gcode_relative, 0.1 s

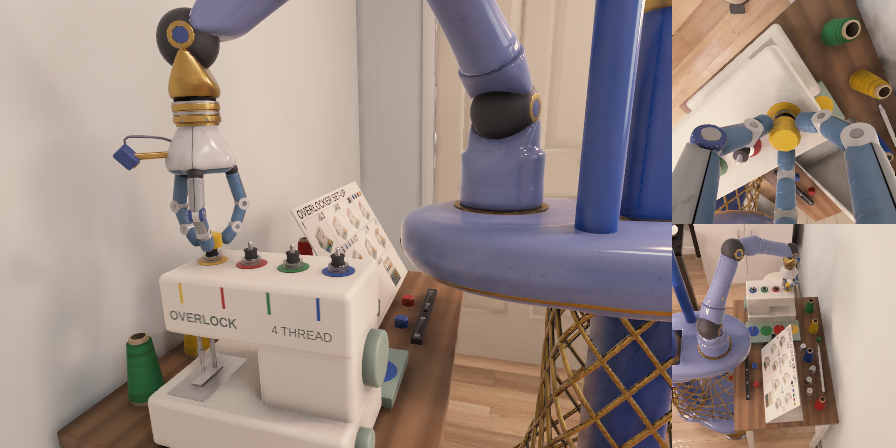R 440 336 275, 0 0 -100, 39 -92 0, 27, tips 0 -20 147, 20 9 147, -17 13 147. Base. Camera 88 794 414, 33 -91 -23, -94 -33 -4

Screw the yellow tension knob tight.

G91 G1 X0.2 Y0.2 Z2.7 A0.0 B0.0 C0.0 S29.5
M100 (thumb) 0.0 -1.0 0.2
M100 (middle) -1.3 1.3 0.2
